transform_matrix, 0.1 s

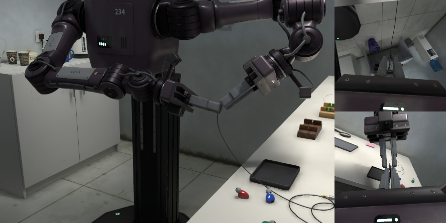R 297 435 142, 0 99 -15, 89 6 45, 4. L 288 459 155, 37 -68 -64, 89 7 45, 13. Camera 1038 751 360, -82 -50 -27, -52 86 0
right matrix: -0.455 0.890 0.003 0.297 0.131 0.064 0.989 0.435 0.881 0.451 -0.145 0.142; gripper: 0.004
left matrix: 0.256 0.892 0.371 0.288 0.734 0.070 -0.675 0.459 -0.629 0.446 -0.637 0.155; gripper: 0.013

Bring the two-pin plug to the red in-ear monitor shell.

right matrix: -0.455 0.891 0.003 0.298 0.131 0.063 0.989 0.435 0.881 0.450 -0.145 0.141; gripper: 0.000
left matrix: 0.257 0.893 0.370 0.289 0.734 0.069 -0.676 0.459 -0.629 0.445 -0.638 0.154; gripper: 0.019
